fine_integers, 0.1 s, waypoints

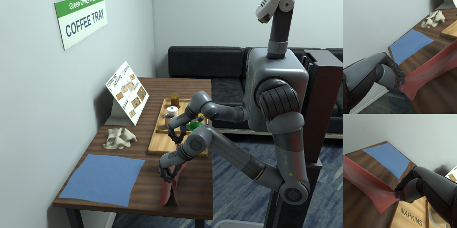R 413 -21 140, 0 5 -100, 100 8 0, 0, tips 16 37 124, 24 51 125, 6 51 125, -13 47 121. L 405 214 141, 0 -6 -100, -100 2 0, 0, tips 17 -38 123, 24 -51 125, 6 -52 124, -13 -48 121. Base. Camera 260 1018 868, 15 -86 -49, -99 -16 -2
41320,-2130,13989,-21040,-22860,-478,0,1599,3730,12424,2379,5084,12505,560,5141,12475,-1261,4749,12076,40531,21371,14096,21708,-22128,630,0,1658,-3807,12335,2381,-5103,12500,560,-5225,12377,-1264,-4794,12137,0,0,0

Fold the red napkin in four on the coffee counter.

42896,-2153,16659,-21119,-22841,-383,0,1826,5124,11962,2290,4307,12243,560,4781,12303,-1225,4868,12140,42042,21492,16797,21704,-22122,613,0,1799,-4809,12012,2286,-4359,12216,560,-5146,12343,-1224,-4865,12134,-36,0,-11
